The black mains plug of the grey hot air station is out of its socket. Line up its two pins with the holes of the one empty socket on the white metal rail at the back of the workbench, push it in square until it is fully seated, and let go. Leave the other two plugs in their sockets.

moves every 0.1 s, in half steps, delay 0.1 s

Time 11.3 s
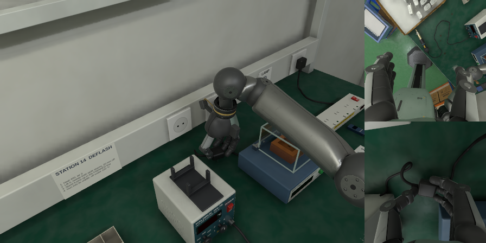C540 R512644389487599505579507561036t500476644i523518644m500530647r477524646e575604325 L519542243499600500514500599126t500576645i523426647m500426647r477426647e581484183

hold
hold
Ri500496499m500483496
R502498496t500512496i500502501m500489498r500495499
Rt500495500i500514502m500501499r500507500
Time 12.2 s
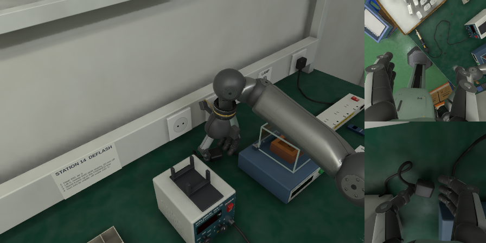C540 R512645389487599505579507561062t500460645i523540646m500540646r477539646e575604325 L519542243499600500514500599126t500576645i523426647m500426647r477426647e581484183

R502476496t500494500m500501500r500502500
R498454494t500501500
R495436491
R493428488
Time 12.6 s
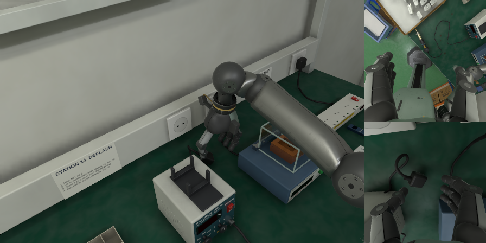C540 R511636389487599505579507561068t500455645i523542646m500541646r477541646e572602324 L519542243499600500514500599126t500576645i523426647m500426647r477426647e581484183

R493432485t500502500
R495444488e484488493
R496460493e495502494
R498478494e502506499
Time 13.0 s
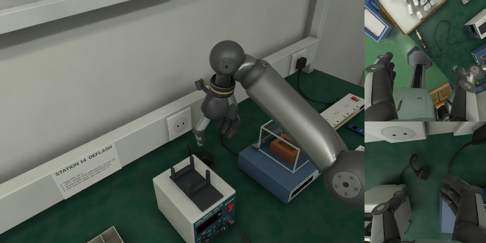C540 R510625386487599505579507561067t500457645i523541646m500541646r477541646e568600321 L519542243499600500514500599126t500576645i523426647m500426647r477426647e581485183

hold
hold
hold
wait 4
R502496499503484500500t500504500i500496500m500496500r500496500
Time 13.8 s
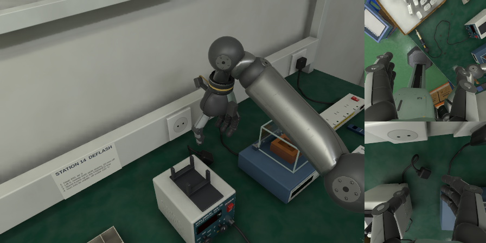C540 R510624386487599505579507561067t500457645i523541646m500541646r477541646e568600321 L519542243499600500514500599126t500576645i523426647m500426647r477426647e581485183

R500496500504464499500t500505500i500495500m500495500r500495500
R500494500507444499500t500505500i500495500m500495500
R501494502508428501500t500501500i500499500m500500501r500500501e500492503
R503494500511418501500t500507499i500497500m500497500r500497500
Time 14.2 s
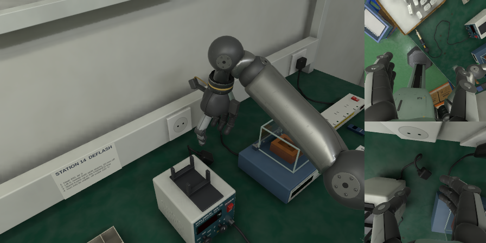C540 R509624387486599505555504583058t500461645i523537646m500537646r477537646e567598322 L519542243499600500514500599126t500576645i523426647m500426647r477426647e581485183

R503494500513412500500t500501500i500499500m500499500r500499500e500492506
R500494500513408500500t500504500i500498500m500497500r500498500
R501494502514408501500t500511498i500493499m500493499r500493499e502490509
R501494502514408501500t500500501i500499500m500499500r500499500
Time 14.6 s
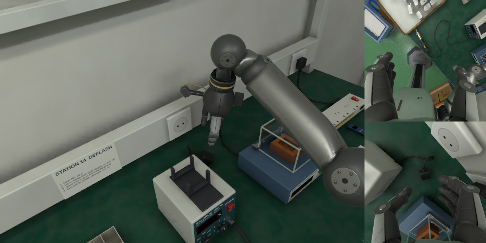C540 R509623388483598504491494599054t500464645i523536646m500535647r477536647e567597322 L519542243499600500514500599126t500576645i523426647m500426647r477426647e581485183

R503498500516408500500t500498500e502490509
R501496502517408501500t500495501
R500496500517410501500e503490510
R501496502518406500500
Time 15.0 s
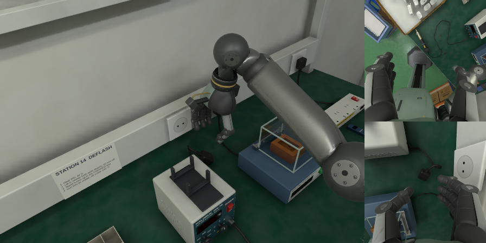C540 R509623389480598504430483569052t500464645i523535646m500534646r477534646e567594324 L519542243499600500514500599126t500576645i523426647m500426647r477426647e581485183

R503500500518408500500e506488513
R503498500520408502500
R501498502520408502500e508496509
R501498502520410502500e508502506
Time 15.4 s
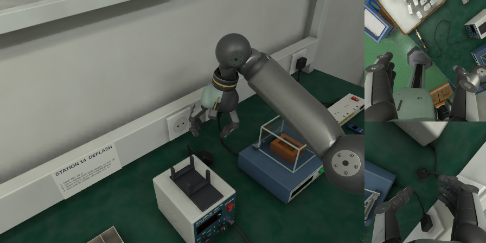C540 R509623389477597504403477506053t500464645i523535646m500534646r477535646e567592325 L519542243499600500514500599126t500576645i523426647m500426647r477426647e581484183

R503500500520408502500e508504506
R503500500523408502500e506502508
R501502502523408502500e508498509
R501502502523410502500e509500508
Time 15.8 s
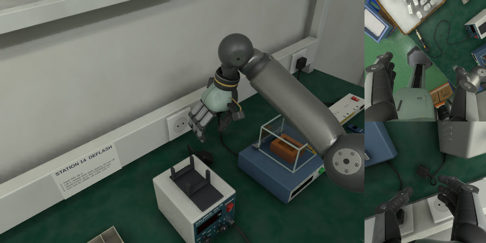C540 R509624390475597503423482439053t500464645i523535646m500534646r477535646e568593326 L519542243499600500514500599126t500576645i523426647m500426647r477426647e581485183

R503502500524410503500e509500508
R503502500523416502500e508498509
R503502500521424500500e508500509
R503500500517440501500e507502505
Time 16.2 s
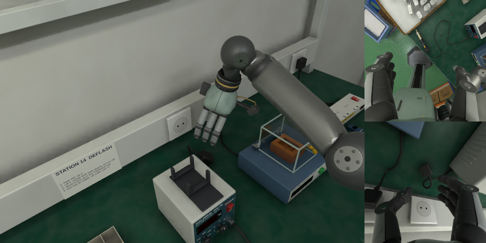C540 R509625391473596502476495403053t500464645i523535646m500534646r477535646e569593327 L519542243499600500514500599126t500576645i523426647m500426647r477426647e581485183

R502500499513456503500
R502498496507476502500
R502498496503492500500
R502496496
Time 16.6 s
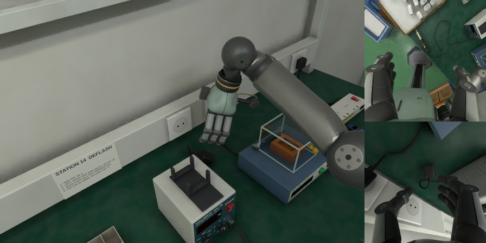C540 R508626392471596501504503400053t500464645i523535646m500534646r477535646e570593328 L519542243499600500514500599126t500576645i523426647m500426647r477426647e581484183

hold
hold
hold
R496512493497498500500
R489530491494496502500
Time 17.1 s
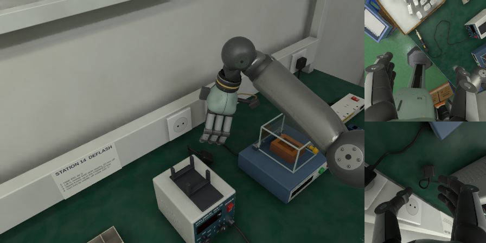C540 R508626391471596501504503400053t500464645i523535646m500534646r477535646e570593328 L519542243499600500514500599126t500576645i523426647m500426647r477426647e581484183

R488548489493496501500
R491558489493496501500
R499562490494498502500
R508558494496500501500
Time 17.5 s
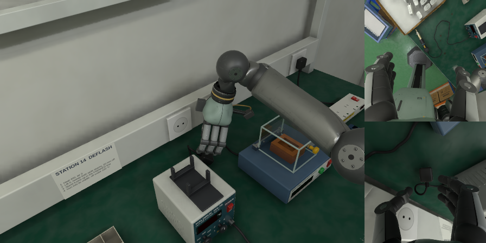C540 R505638390471596495507497400053t500464645i523535646m500534646r477535646e575596331 L519542243499600500514500599126t500576645i523426647m500426647r477426647e581484183

R510542494
R509524495
R505508496
hold
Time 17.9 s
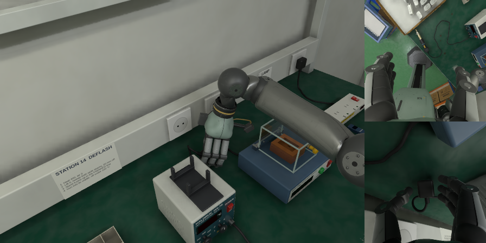C540 R506647389471596494507495400053t500464645i523535646m500534646r477535646e577599331 L519542243499600500514500599126t500576645i523426647m500426647r477426647e581484183

hold
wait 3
R502494496
hold
hold
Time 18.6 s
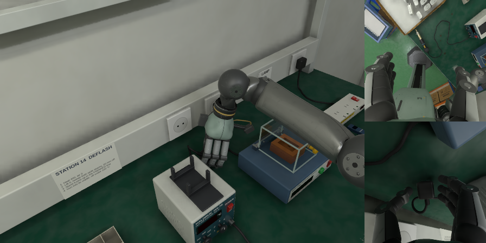C540 R506647389471596494507496400053t500464645i523535646m500534646r477535646e577598331 L519542243499600500514500599126t500576645i523426647m500426647r477426647e581484183

hold
Rt500504500i500497500m500497500r500497500
Rt500507500i500493500m500493500r500493500
Rt500510500i500490500m500490500r500490500
Rt500512500i500488500m500488500r500488500
Rt500505499i500498500m500498500r500498500
Rt500518495i500492498m500491498r500492498
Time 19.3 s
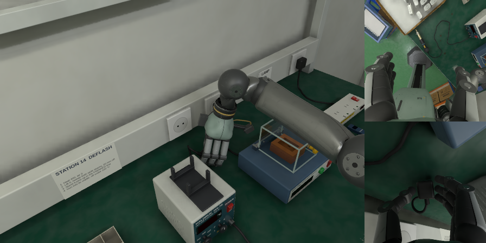C540 R506647389471596494507496400034t500473645i523525646m500525647r477525647e577598331 L519542243499600500514500599126t500576645i523426647m500426647r477426647e581484183

Rt500530487i500486495m500484495r500485495
Rt500536481i500480493m500479492r500479492
R502492496498504501500t500532483i500482494r500479493
R499484496494516502500t500531484i500481494m500478492r500478493
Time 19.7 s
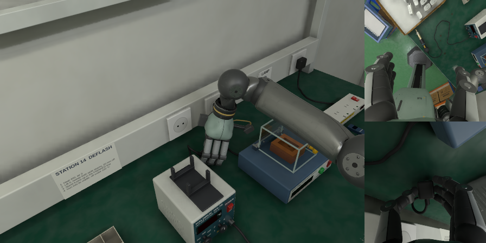C540 R506647389471596494507495400029t500477644i523523646m500525646r477525646e577599331 L519542243499600500514500599126t500576645i523426647m500426647r477426647e581484183

R496476495490532503500t500530485r500479493
R492468494484546503500m500479493
R491466495480560504500t500530486i500482495
R492468496475572505500t500529486
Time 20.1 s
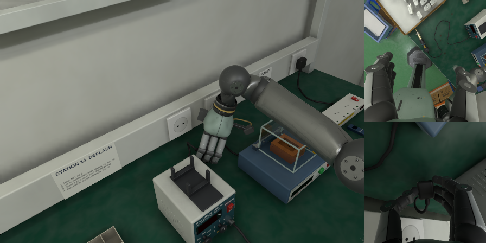C540 R504642388467594493479485403029t500478644i523523646m500525646r477525646e574600327 L519542243499600500514500599126t500576645i523426647m500426647r477426647e581484183

R496474498471578506500
R497478500470580507500i500483494
R499480498470578507500
R499480498468578506500t500528487r500480494
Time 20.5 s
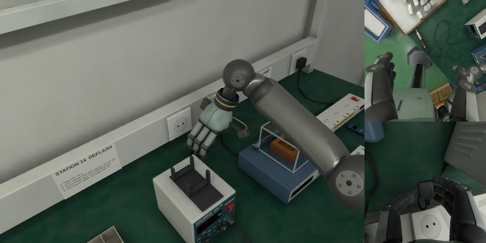C540 R503637388458591494432464436029t500477644i523523646m500525646r477525646e570605320 L519542243499600500514500599126t500576645i523426647m500426647r477426647e581484183

R500482500468578506500
R500486500467578507500
R502490499467578507500
R503492497466576510500
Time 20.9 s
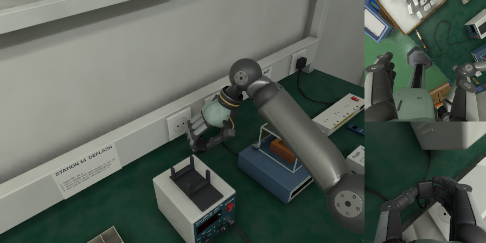C540 R502634388451587497413451495029t500477644i523523646m500524646r477524646e568609313 L519542243499600500514500599126t500576645i523426647m500426647r477426647e581484183

R503494497466576510500t500528488i500484495m500481494r500481494
R506498498465576511500
R506504498463576512500t500527488r500482494
R506508498465574514500i500485495
